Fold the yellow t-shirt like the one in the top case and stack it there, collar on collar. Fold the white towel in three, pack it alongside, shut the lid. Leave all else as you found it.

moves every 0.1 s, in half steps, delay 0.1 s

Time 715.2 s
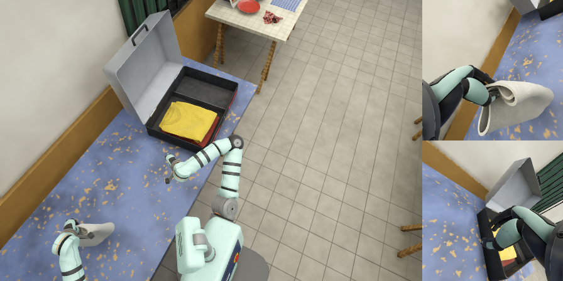C560 R454820401487597522452475584026t513520604i518558605m504559605e537779409 L362802312496600504560506420001t511464601i517450605m501450606e401795230

L500466468498470498500i499524488
L502468466498472498500m502516492
L500470464500472500500t506471482
L500472464500472500500
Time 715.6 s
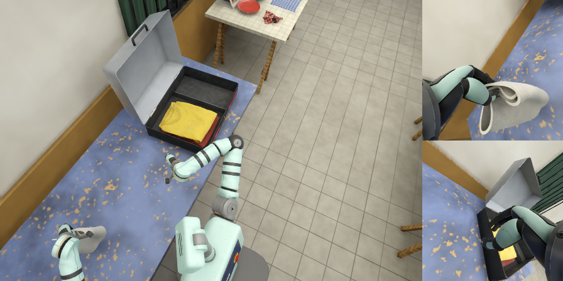C560 R454820401487597522452475584026t513520604i518558605m504559605e537779409 L362795304497600502576504435001t512464602i518450605m507449606e403789227

L500474464498472500500
L500476464498474500500
L498478464498474500500
L498482464500474498500
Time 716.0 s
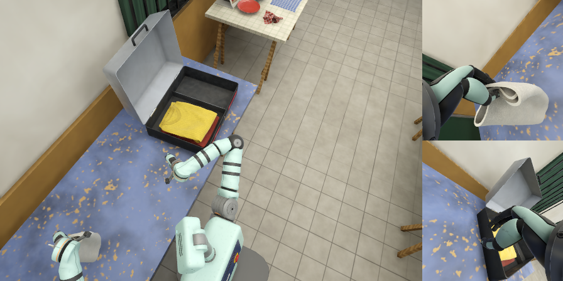C560 R454819401487597522452475584026t513520604i518558605m504559605e537779409 L362791297496600501588504453001t512464602i518451605m507449606e406784224

L498484464500474498500
L498486464498474500500
L498486466498476500500
L498488466500476500500
